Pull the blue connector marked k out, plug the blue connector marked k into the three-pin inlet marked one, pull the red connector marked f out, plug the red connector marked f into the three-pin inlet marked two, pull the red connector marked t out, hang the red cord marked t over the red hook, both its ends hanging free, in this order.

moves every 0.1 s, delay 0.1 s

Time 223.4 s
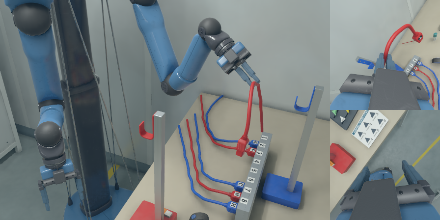C534 R420718442514594469409500459094e395685532 L568634484557549433428569489010e511674557

B474494434
B477494441
B481495451
B487496464
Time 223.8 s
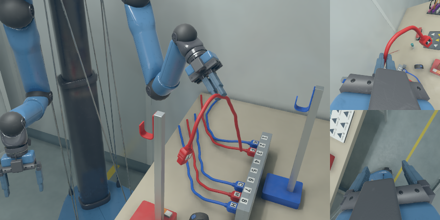C534 R387718453508594467403500477094e379685547 L540634466543548423428569503010e497674548

B492498478
B497499491
hold
hold
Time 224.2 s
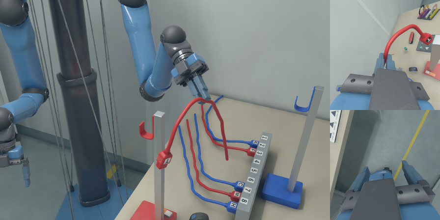C534 R378718457506594466402500483094e374685553 L531634461538548421428569507010e491674545

hold
hold
hold
hold
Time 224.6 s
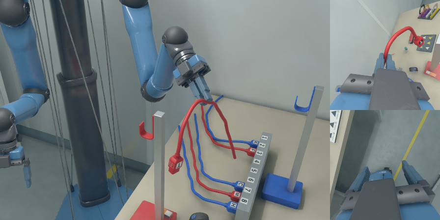C534 R378718456506594467402500483094e374685553 L532634461538548421428569507010e492674545

hold
hold
L497500495503498498500
L493499490506496495500
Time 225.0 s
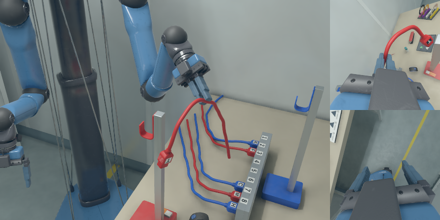C534 R378718456506594467402500483094e374685553 L532634461539549422428569507010e491674545

L489499485509495492500
L486499481511494490500
L485499480512493489500
L486499480512493489500
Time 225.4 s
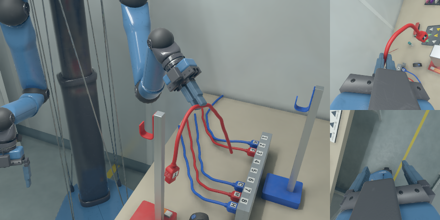C534 R378718456506594466402500483094e374685553 L527634453551554433436576513010e487670536

L487498480512493489500
L487498481512492489500
L486498481512493489500
L485497481512493489500
